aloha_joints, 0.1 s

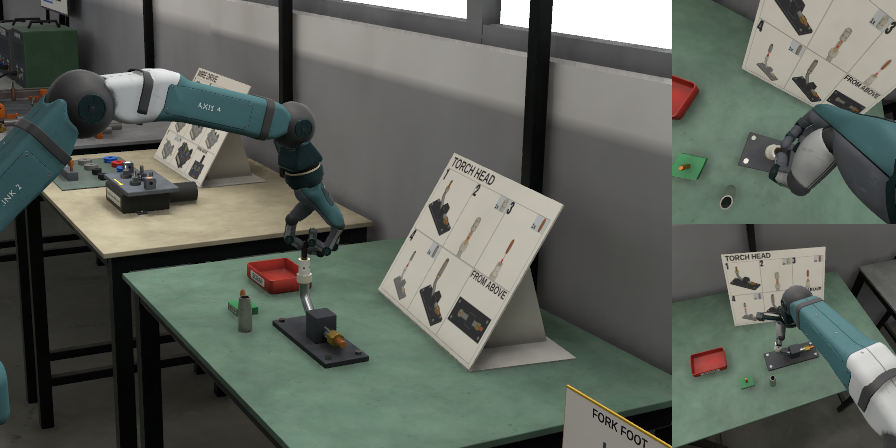R joints 8 39 67 59 30, 690 -54 141, -26 34 -91, 76 -50 -40, 2, tips 18 33 105, 18 57 108, 6 44 71. Torso joints 561. Camera -448 -1491 693, 62 74 -26, 77 -64 1
[0.133, 0.675, 1.176, 1.031, 0.520, 0.02, 0.018, 0.033, 0.105, 0.018, 0.057, 0.108, 0.006, 0.044, 0.071, 0.561]

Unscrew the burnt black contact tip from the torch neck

[0.123, 0.717, 1.099, 1.088, 0.271, 0.00, 0.020, 0.053, 0.094, 0.023, 0.036, 0.092, 0.006, 0.044, 0.068, 0.561]
